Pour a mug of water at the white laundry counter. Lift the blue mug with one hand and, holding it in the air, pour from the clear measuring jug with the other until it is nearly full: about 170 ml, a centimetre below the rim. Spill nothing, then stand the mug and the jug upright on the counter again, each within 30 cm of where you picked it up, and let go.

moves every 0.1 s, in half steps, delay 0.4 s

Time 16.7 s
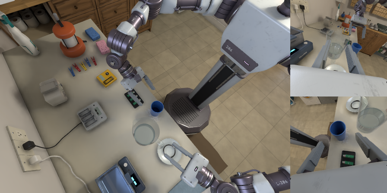C565 R513657321561567457442500419098e510590401 L530643262424512564564500577044e642607245

L501498501
hold
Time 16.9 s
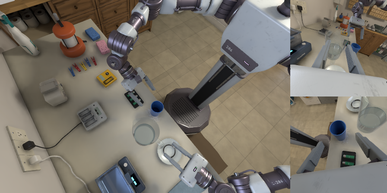C565 R513657321561567457442500419098e510590401 L530644262425510565565500576044e642608246

hold
L503496503
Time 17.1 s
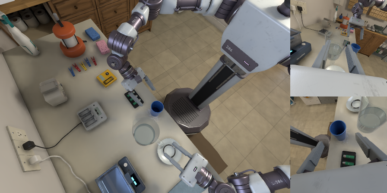C565 R513657321560567457442500419098e511590401 L531644262424510565565500576044e642608246

R503500503
L501496504
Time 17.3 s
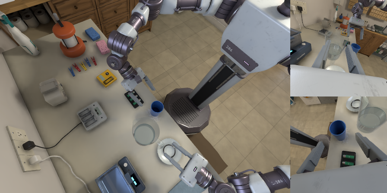C565 R513657321560567457442500419098e511590401 L530644262424510565565500576044e642608246

L501496504
hold
hold
